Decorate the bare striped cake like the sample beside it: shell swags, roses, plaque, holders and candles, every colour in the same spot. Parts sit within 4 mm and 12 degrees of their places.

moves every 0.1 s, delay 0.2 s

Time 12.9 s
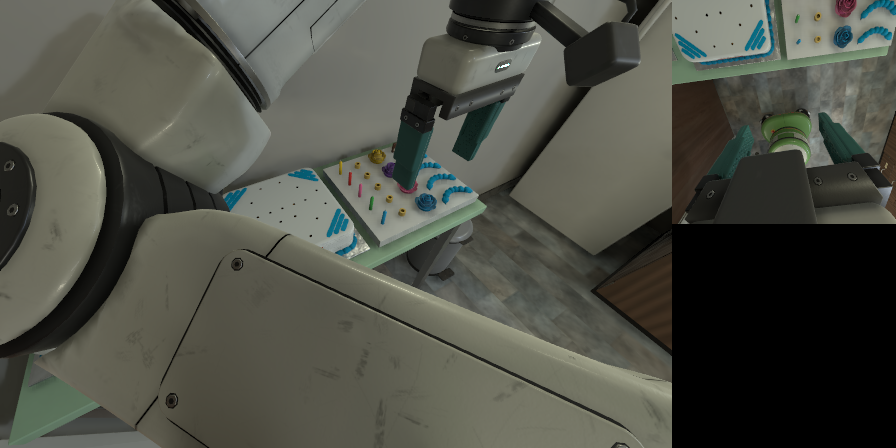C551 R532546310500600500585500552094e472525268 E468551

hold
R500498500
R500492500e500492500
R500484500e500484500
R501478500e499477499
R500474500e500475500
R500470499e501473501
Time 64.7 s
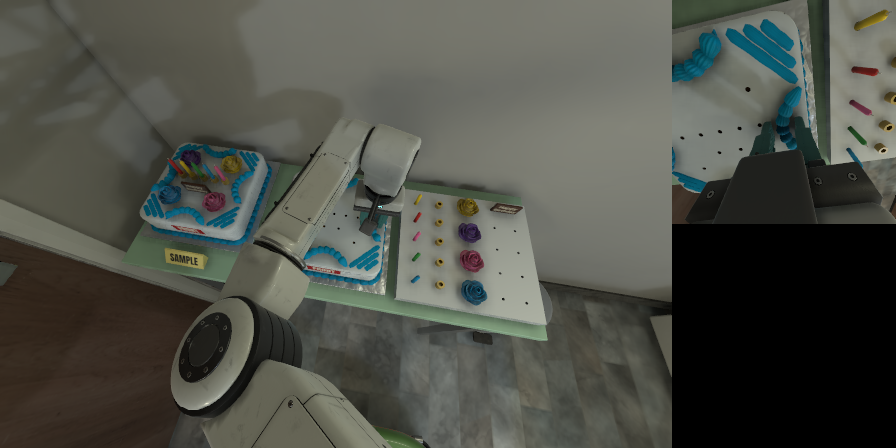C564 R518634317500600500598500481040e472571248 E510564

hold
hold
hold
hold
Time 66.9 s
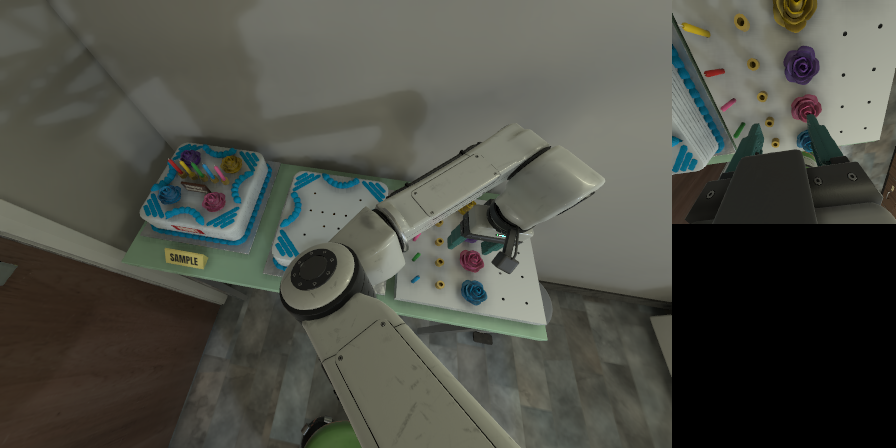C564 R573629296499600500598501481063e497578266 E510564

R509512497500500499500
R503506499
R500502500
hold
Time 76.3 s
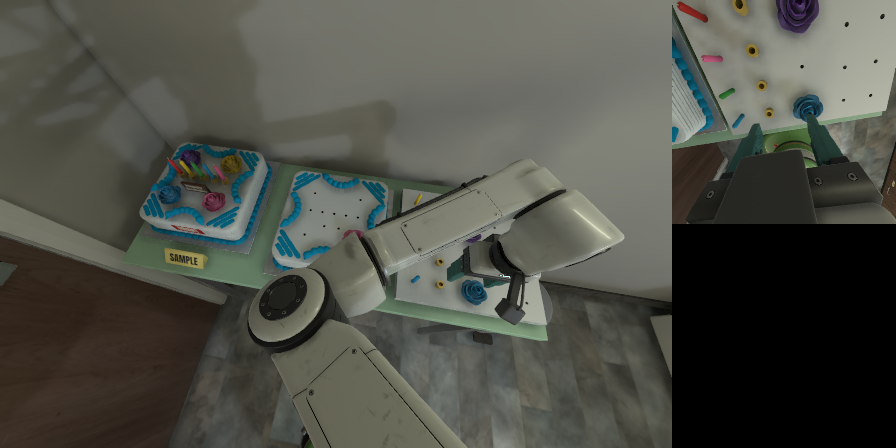C564 R575625282500600500599500483063e497577261 E510564

R507511497
R502506499
R500502500
hold
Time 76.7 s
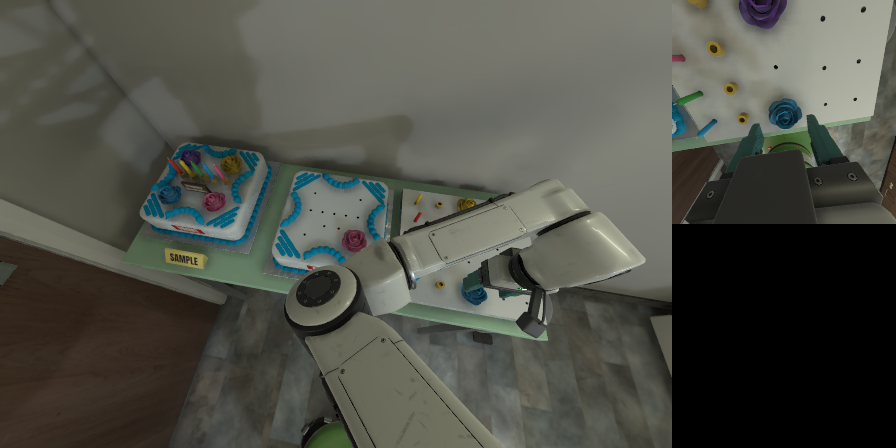C564 R581631280500600500599500483063e501580262 E510564

hold
hold
R500503500
R500509500
R500517500
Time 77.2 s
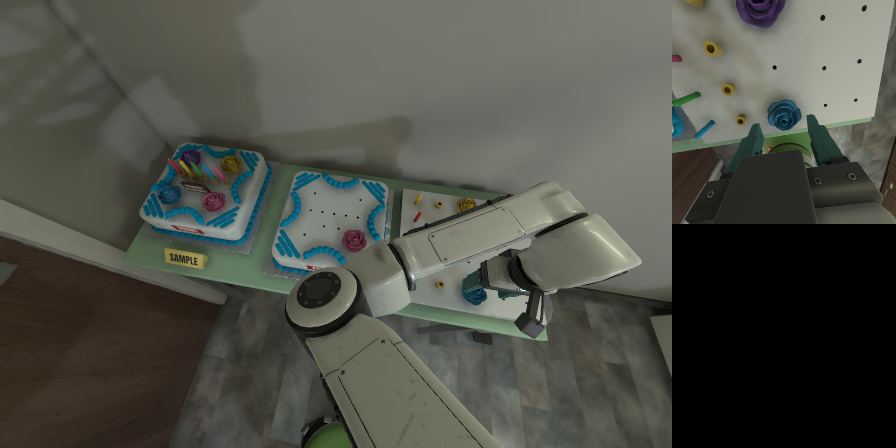C564 R581631280500600500599500483063e501580261 E510564

R500521500
R500521500e501504496
R500516499
R500509500
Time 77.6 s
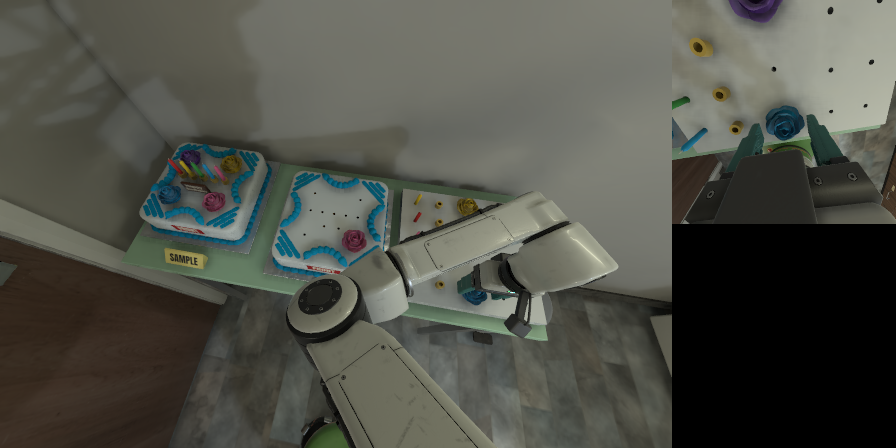C564 R581639280500600500599500483063e501582259 E510564

R500504500
hold
hold
hold
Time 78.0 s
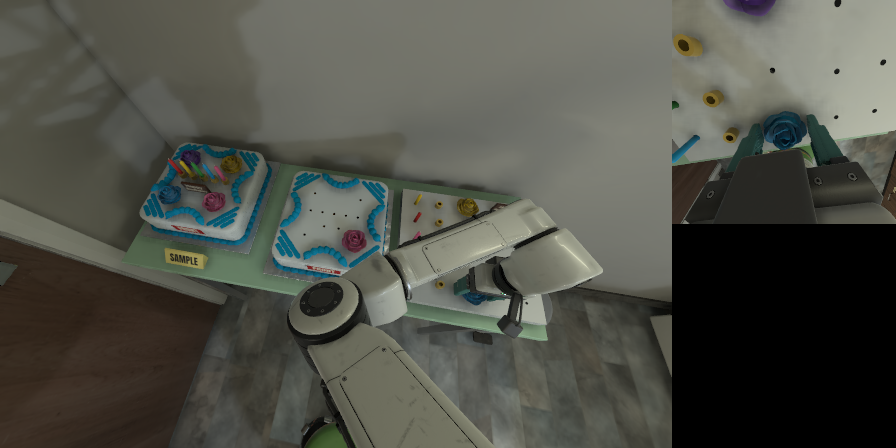C564 R575645276500600500598500481063e494587256 E510564

R500499500500500500497
R500499500500500500496
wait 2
R500500500500500500497
hold
R500500500500500500497
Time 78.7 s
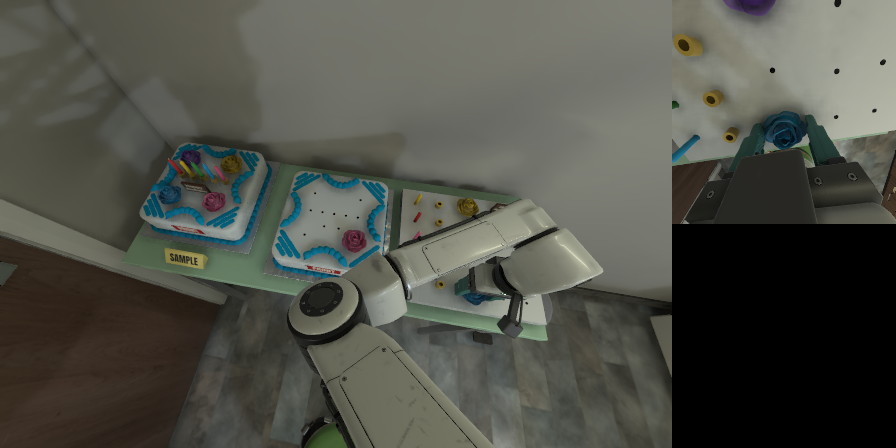C564 R575645276500600500598500481056e494586256 E510564

hold
R500497500
R500493500
R500486500
R500480500
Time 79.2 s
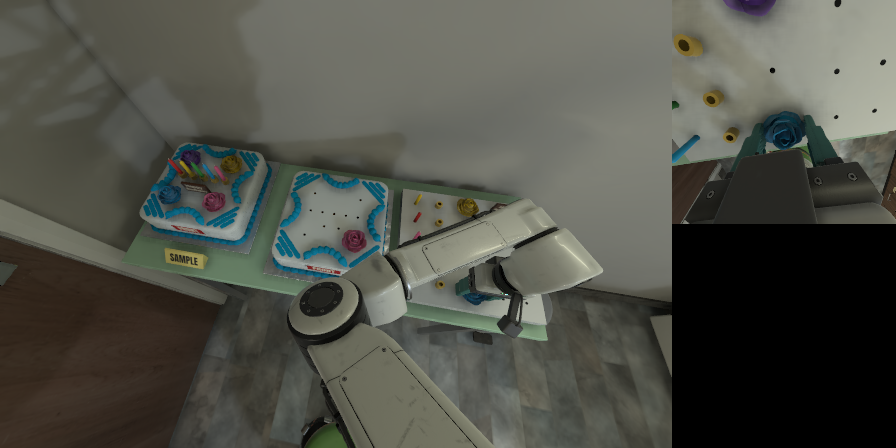C564 R575645276500600500598500481055e494586256 E510564

R494473501
R485466504
R473464509
R463468513e468468499
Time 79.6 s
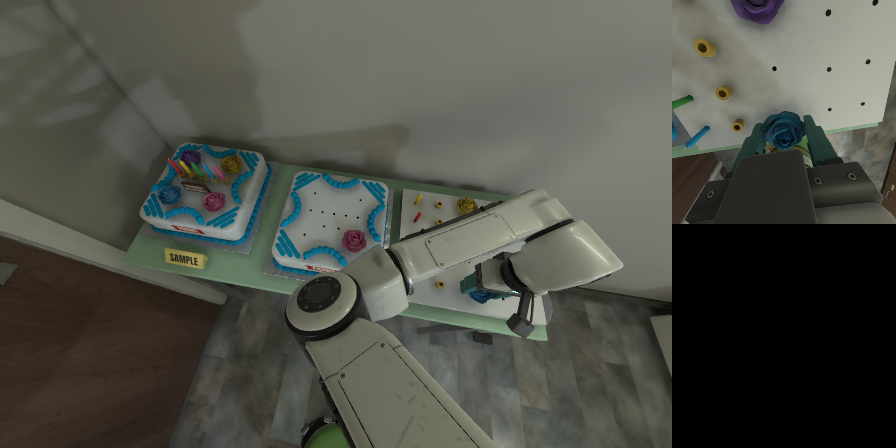C564 R573635276500600500598500481055e492583258 E510564

R456473515e461461496
R452478515e461465488
R450482515e464475479
R449485516e468480475
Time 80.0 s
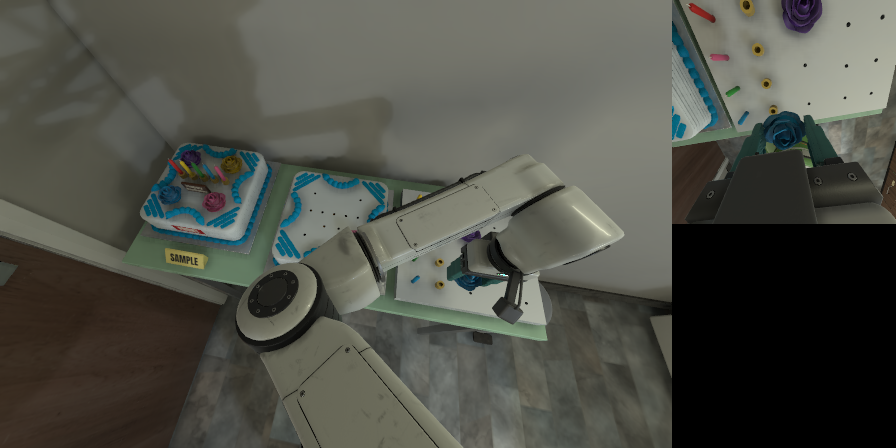C564 R558623282500600500598500481055e477569256 E510564

R449488517e472482474
R449490517e475483474
R448492517
R448493517
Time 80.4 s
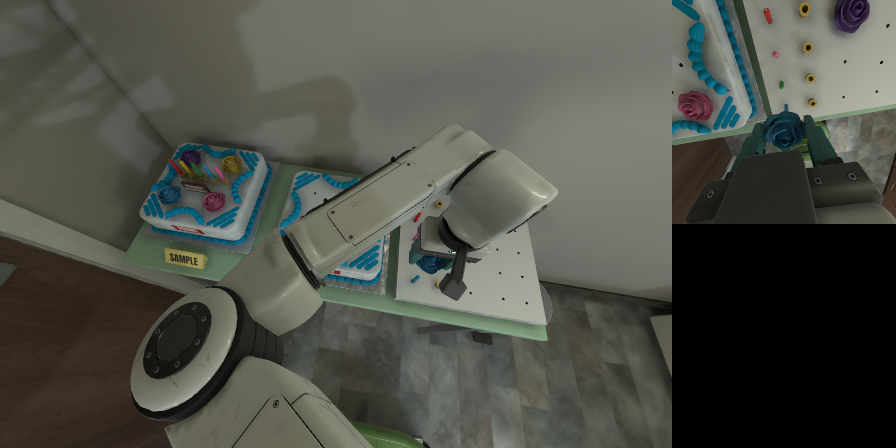C564 R543613292500600500599500483055e471558247 E510564

R448494517
R448496517
R448498517e488488483
R447500517e490488486
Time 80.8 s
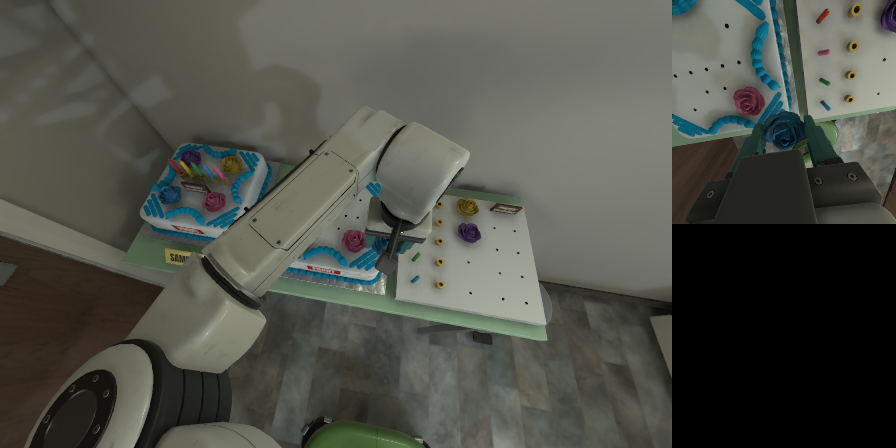C564 R515615296500600500598499481055e458557235 E510564

R448503517e493492489
R448505517e496498491
R452509516e499505493
R459514513
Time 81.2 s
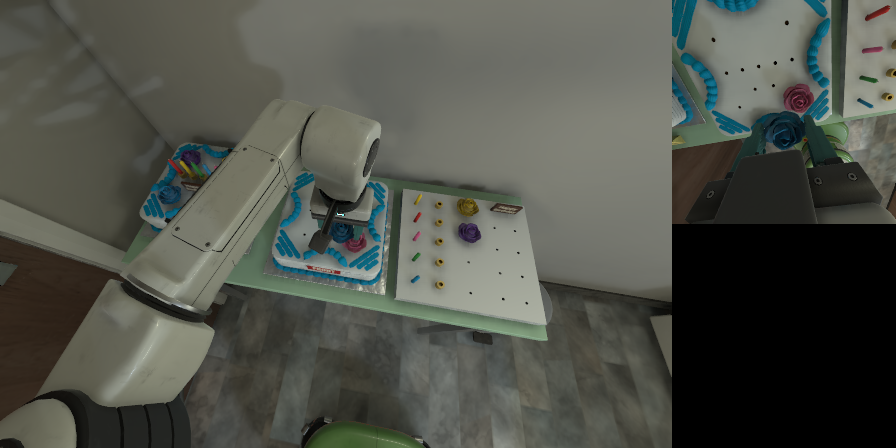C564 R493615303500600500598499481055e455554230 E510564

R471517509
R484517505
R494513502
R499506501
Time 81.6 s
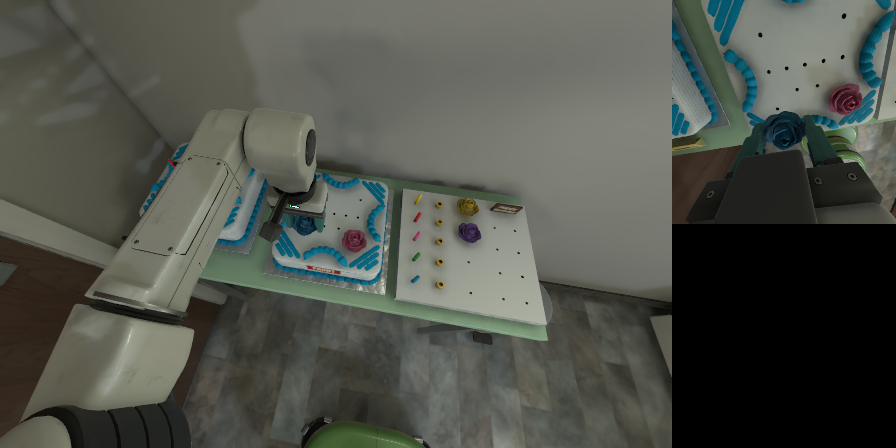C564 R484617311501600500599499483055e462553231 E510564

R500501500
hold
hold
hold
R500505500
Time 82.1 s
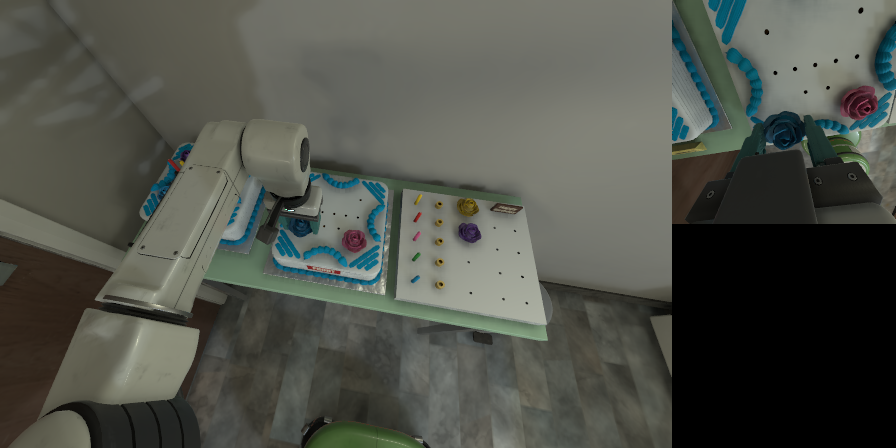C564 R483620311500600500599500483055e463554231 E510564

R500510500
R501513500
R501513500
R500513500
R499512500
